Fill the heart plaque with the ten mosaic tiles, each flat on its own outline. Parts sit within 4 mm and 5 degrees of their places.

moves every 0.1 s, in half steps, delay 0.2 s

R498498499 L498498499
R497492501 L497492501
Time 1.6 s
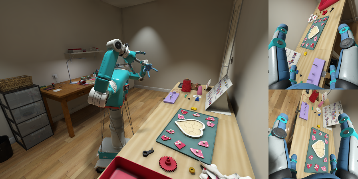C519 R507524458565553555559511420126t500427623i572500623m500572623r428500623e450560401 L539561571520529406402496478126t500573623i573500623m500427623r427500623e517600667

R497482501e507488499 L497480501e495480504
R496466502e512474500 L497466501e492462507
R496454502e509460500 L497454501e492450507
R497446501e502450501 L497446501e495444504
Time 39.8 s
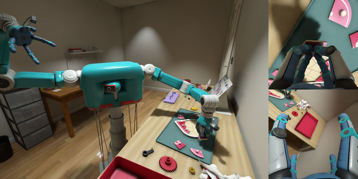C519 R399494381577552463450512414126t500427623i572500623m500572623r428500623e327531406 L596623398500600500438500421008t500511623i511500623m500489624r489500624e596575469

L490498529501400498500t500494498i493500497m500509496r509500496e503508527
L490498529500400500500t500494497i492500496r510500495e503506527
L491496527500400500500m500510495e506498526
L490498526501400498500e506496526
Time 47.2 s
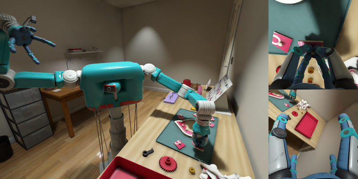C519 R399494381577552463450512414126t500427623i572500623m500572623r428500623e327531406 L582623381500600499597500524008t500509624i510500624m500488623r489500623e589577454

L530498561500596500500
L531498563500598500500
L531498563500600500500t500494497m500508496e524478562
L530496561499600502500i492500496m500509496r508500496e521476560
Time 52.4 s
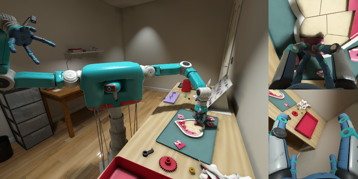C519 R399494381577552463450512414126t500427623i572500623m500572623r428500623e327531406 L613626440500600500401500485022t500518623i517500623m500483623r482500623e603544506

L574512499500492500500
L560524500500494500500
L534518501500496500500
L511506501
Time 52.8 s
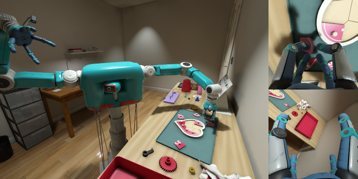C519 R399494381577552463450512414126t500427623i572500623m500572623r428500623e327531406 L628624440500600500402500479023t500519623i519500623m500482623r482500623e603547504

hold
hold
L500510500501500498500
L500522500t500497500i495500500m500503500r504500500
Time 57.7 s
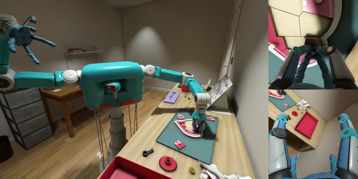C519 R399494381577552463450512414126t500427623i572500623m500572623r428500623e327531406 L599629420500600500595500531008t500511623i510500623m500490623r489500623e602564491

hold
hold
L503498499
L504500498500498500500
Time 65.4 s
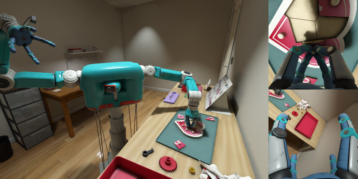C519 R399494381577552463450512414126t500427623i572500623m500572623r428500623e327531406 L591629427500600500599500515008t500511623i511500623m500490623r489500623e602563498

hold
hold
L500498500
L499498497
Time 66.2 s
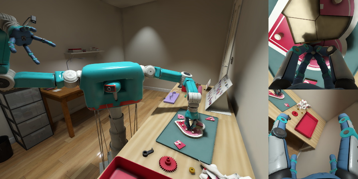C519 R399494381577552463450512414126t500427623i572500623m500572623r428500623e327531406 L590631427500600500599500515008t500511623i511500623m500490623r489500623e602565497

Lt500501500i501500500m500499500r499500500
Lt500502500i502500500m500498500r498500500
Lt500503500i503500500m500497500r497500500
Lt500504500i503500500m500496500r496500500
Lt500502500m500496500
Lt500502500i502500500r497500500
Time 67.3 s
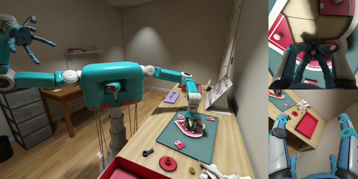C519 R399494381577552463450512414126t500427623i572500623m500572623r428500623e327531406 L590631427500600500599500515019t500516623i516500623m500484623r484500623e602565497

L481460477500504500500
L458456453500508500500m500498500r498500500
L436470427500512500500
L421488409500514500500
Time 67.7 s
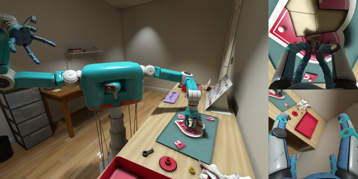C519 R399494381577552463450512414126t500427623i572500623m500572623r428500623e327531406 L587625424500600500599500513022t500518623i518500623m500482623r482500623e602564495

L413496402502516501500
L414500405502516501500
L428512420500512500500
L445522439498510499500
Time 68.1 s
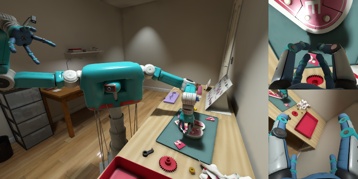C519 R399494381577552463450512414126t500427623i572500623m500572623r428500623e327531406 L571623404500600500600500502023t500518623i519500623m500482623r482500623e598572474

L469516469
hold
hold
L501498503
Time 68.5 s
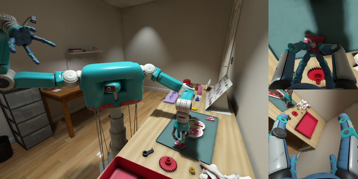C519 R399494381577552463450512414126t500427623i572500623m500572623r428500623e327531406 L561626393500600500600500496023t500518623i519500623m500482623r482500623e591578459

hold
L500498500
L500504500
L502516501
L502524501t500496500i496500500m500505500r505500500
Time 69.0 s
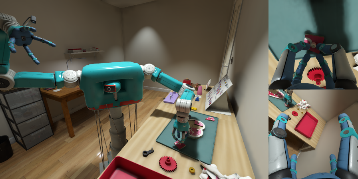C519 R399494381577552463450512414126t500427623i572500623m500572623r428500623e327531406 L561626393500600500600500497023t500518623i519500623m500482623r482500623e591578459

L500526500
L500520500t500496500i496500500
L502512501t500496500i496500500m500505500r505500500
L500504500500500500500t500496500i496500500m500505500r505500500
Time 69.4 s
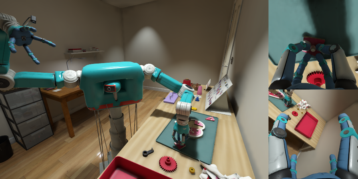C519 R399494381577552463450512414126t500427623i572500623m500572623r428500623e327531406 L561631393500600500600500497018t500516623i517500623m500484623r484500623e590580460

L499500502t500496500i496500500m500505500r505500500
Lt500496500i495500500m500506500r505500500
Lt500501500i495500500m500501500r501500500
Lt500497498i496500498m500505497r505500497
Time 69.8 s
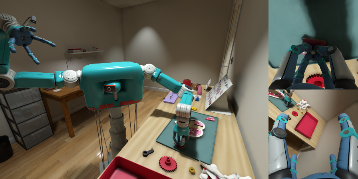C519 R399494381577552463450512414126t500427623i572500623m500572623r428500623e327531406 L562633393500600500600500497010t500512623i513500623m500489624r489500623e590581460

L500494500t500494496i492500495m500510494r510500494
L500484500t500494497i494500495m500508495r508500495
L504466505500508500500t500496498i495500497m500506497r506500497
L508452514500520500500
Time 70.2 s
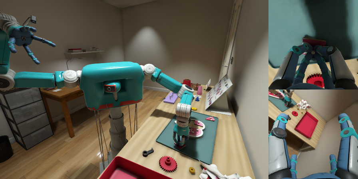C519 R399494381577552463450512414126t500427623i572500623m500572623r428500623e327531406 L562632393500600500600500497008t500511623i512500623m500490623r490500623e590580460

L516452525500538500500
L524464534499556502500
L530480545501572503500
L537492553502586501500i494500497m500507497
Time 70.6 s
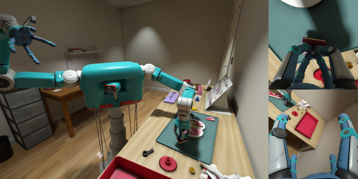C519 R399494381577552463450512414126t500427623i572500623m500572623r428500623e327531406 L564624397500600500597500476008t500511623i512500623m500490623r490500623e593576462

L539496557500596500500t500496498
L542498560500600500500t500495498i493500497m500508496r507500497
L542498560499600502500r508500496
L541498562499602502500i492500496m500509495
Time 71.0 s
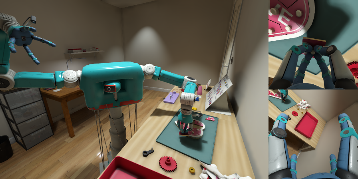C519 R399494381577552463451512414126t500427623i572500623m500572623r428500623e327531406 L572622408500600500563500422008t500511623i512500623m500490623r490500623e599568473

L542496560500602500500
L542496560500602500500
L542498560500600500500
L542498560500598500500
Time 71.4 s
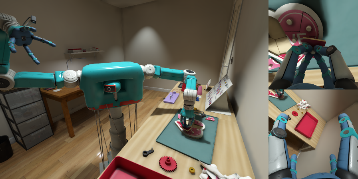C519 R399494381577552463451512414126t500427623i572500623m500572623r428500623e327531406 L581622421500600500494500400007t500511623i512500623m500490623r490500623e603558487

L537500556500594500500
L534504549500584500500
L527510538502568501500
L520516530502550501500
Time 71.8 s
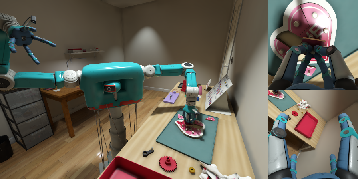C519 R399494381577552463451512414126t500427623i572500623m500572623r428500623e327531406 L589623433500600500431500427007t500511623i512500623m500490623r490500623e604546499

L512514519500530500500
hold
L501498503500502500500
hold
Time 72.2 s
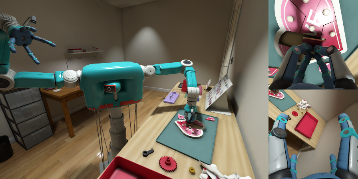C519 R399494381577552463451512414126t500427623i572500623m500572623r428500623e327531406 L593626438500600500412500452007t500511623i512500623m500490623r490500623e603542503

L500498500
L499502502500502500500
L498510503500504500500
L498516503500504500500
L499516502t500494497i493501496m500508496r508501496
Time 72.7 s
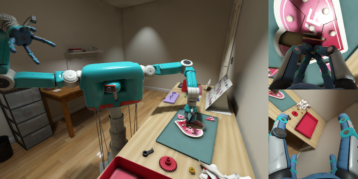C519 R399494381577552463450512414126t500427623i572500623m500572623r428500623e327531406 L593626439500600500412500453007t500511623i512500623m500490623r490500623e603542503

L499512502i493501496r508501496
L499508502i493501496r508501496
L500506500i493501497r508501496
Li493501497r508501496
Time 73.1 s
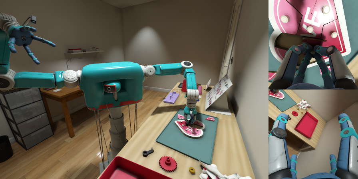C519 R399494381577552463450512414126t500427623i572500623m500572623r428500623e327531406 L592630439500600500411500454007t500511623i512500622m500490623r490500623e603544503

Li493501497r508501496
Li492501496r508502496
Li492502496r508502496
L497498501i492502496r508502496
L495498502i492502496r508502496
L495500502i492502496r508502496
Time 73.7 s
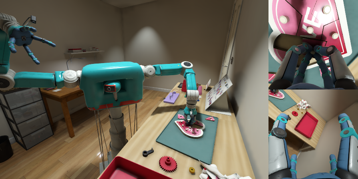C519 R399494381577552463450512414126t500427623i572500623m500572623r428500623e327531406 L592631439500600500411500454007t500511623i512500623m500490623r490500623e603545503

L497502501i492502496r508502496
Lt500497498i496501498m500504498r504501498
Lt500501500i499500500m500501500r501500500
Lt500502500i502500500m500499500r498500500
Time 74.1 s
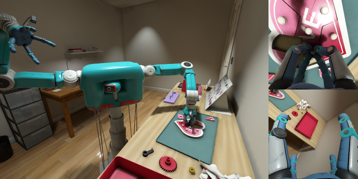C519 R399494381577552463450512414126t500427623i572500623m500572623r428500623e327531406 L592631439500600500411500454007t500511623i512500623m500490623r490500623e603545502

Lt500503500i503500500m500497500r497500500
Lt500504500i504500500m500496500r496500500
Li504500500r496500500
Li502500500m500496500r496500500
Lr497500500
hold
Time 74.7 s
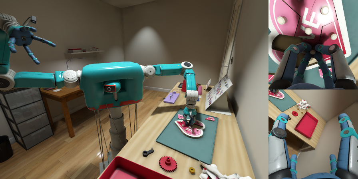C519 R399494381577552463450512414126t500427623i572500623m500572623r428500623e327531406 L592631439500600500411500454016t500516623i516500623m500486623r487500623e603546502

L500496500
L500490500
L500478500
L500466509500490500500t500502500i502500500m500498500r498500500
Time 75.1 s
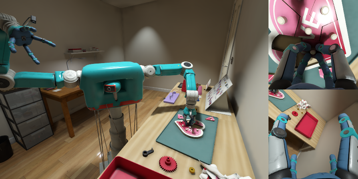C519 R399494381577552463450512414126t500427623i572500623m500572623r428500623e327531406 L592631439500600500411500454019t500516623i516500623m500484623r484500623e603546502

L500454521500472500500
L497458537500448500500t500502500r498500500
L496476555498424499500
L496494564498408499500
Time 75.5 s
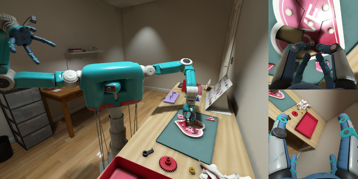C519 R399494381577552463450512414126t500427623i572500623m500572623r428500623e327531406 L592624442500600500418500442022t500518623i518500623m500482623r482500623e603539504

L496498567500404500500
L495500569500402500500
L495504569500402500500
L496510560498414499500
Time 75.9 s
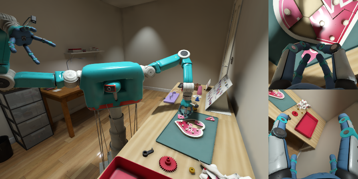C519 R399494381577552463450512414126t500427623i572500623m500572623r428500623e327531406 L591622455500600500471500404023t500518623i518500623m500482623r482500623e598523509

L497518546498434499500
L498516529500458500500
L500508512
L501500503500496500500
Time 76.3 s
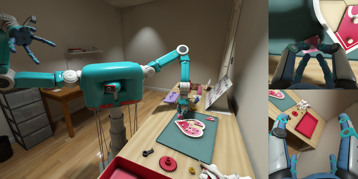C519 R399494381577552463450512414126t500427623i572500623m500572623r428500623e327531406 L589626467500600500527500404023t500518623i518500623m500482623r482500623e594513509

L499498502
hold
hold
L497510501
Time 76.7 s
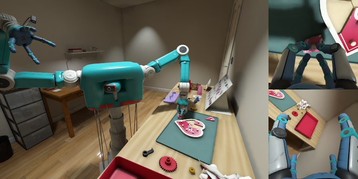C519 R399494381577552463450512414126t500427623i572500623m500572623r428500623e327531406 L589626467500600500531500405023t500518623i518500623m500482623r482500623e595513509

L495522502502500501500t500496500i496500500m500505500r504500500
L495526502t500495500m500506500r505500500
L497524501i496500500r505500500
L497516501t500495500i495500500m500506500r506500500
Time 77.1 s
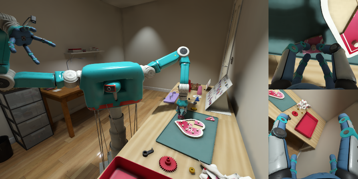C519 R399494381577552463450512414126t500427623i572500623m500572623r428500623e327531406 L589629468500600500531501405020t500517623i517500623m500483624r483500623e596516509

L499508502t500495500i495500500m500506500r506500500
L500502500i495500500m500506499r506500499
L500500500t500501500i495500500m500502499r504500499
Lt500498499i497500499m500505498r504500498
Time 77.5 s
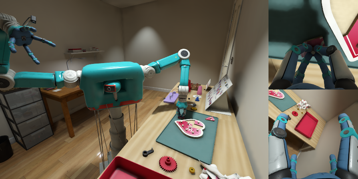C519 R399494381577552463450512414126t500427623i572500623m500572623r428500623e327531406 L588633468500600500531500405009t500511623i512500623m500489624r489500624e598521510

Lt500494497i493500496m500510495r509500496
L500498500t500493497i492500495m500511495r510500495
L500488500i492500495
L500476500500502500500m500510495
L503458490500514500500
L509448480500532500500
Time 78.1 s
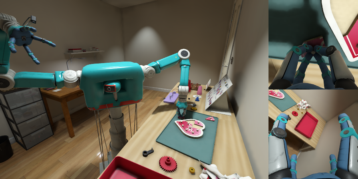C519 R399494381577552463450512414126t500427623i572500623m500572623r428500623e327531406 L588632468500600501531501405007t500511623i511500623m500490624r490500624e597521510

L515458465500554500500
L521474455499572502500
L523488447499584502500
L526496441500592500500
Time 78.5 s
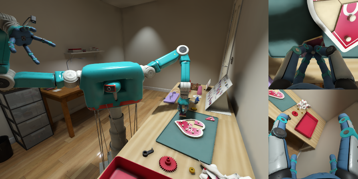C519 R399494381577552463450512414126t500427623i572500623m500572623r428500623e327531406 L590624463500600500509500400007t500511623i511500623m500490624r490500624e595514509

L526498439500594500500
L526498439500594500500
L526498441500594500500
L525498443500594500500
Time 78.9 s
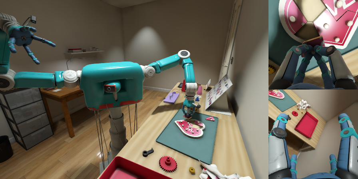C519 R399494381577552463450512414126t500427623i572500623m500572623r428500623e327531406 L596622451500600500447500415007t500511623i511500623m500490624r490500624e599525508

L524502445498590499500
L522508448498582499500e511552469
L517514462500564500500
L510516474501544498500
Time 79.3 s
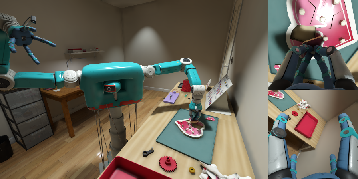C519 R399494381577552463450512414126t500427623i572500623m500572623r428500623e327531406 L601623438500600500405500468007t500511623i511500623m500490624r490500624e603539504

L504510489501522498500
L502502497498508499500
L500498500
hold
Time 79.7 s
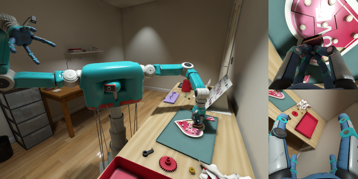C519 R399494381577552463451512414126t500427623i572500623m500572623r428500623e327532406 L604626432500600500400500501007t500511623i511500623m500490624r490500624e604546499

L500498500500500500500
L500504500500502500500
L501508503500504500500
L501510503
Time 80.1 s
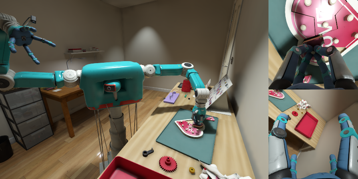C519 R399494381577552463451512414126t500427623i572500623m500572623r428500623e327531406 L604626432500600500400500503007t500511623i511500623m500490624r490500624e604546499

L501510503
L500508500
L500506500
L500504500
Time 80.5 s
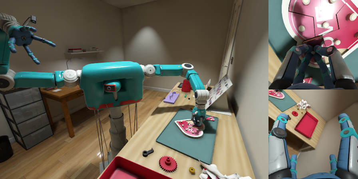C519 R399494381577552463450512414126t500427623i572500623m500572623r428500623e327531406 L604629432500600499400500504007t500511623i511500623m500490624r490500624e604548499

L499504502
hold
hold
hold
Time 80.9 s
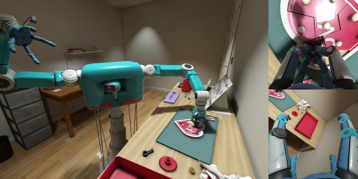C519 R399494381577552463450512414126t500427623i572500623m500572623r428500623e327531406 L604630432500600499400500504007t500511623i511500623m500490624r490500624e604549499

L500500500
Lt500494497i493501496r509501495
L502502501
L502502501t500495497i494501497m500508496r507501496
Lt500498499i498500499m500503499r502500499
Lt500501500i501500500m500499500r499500500
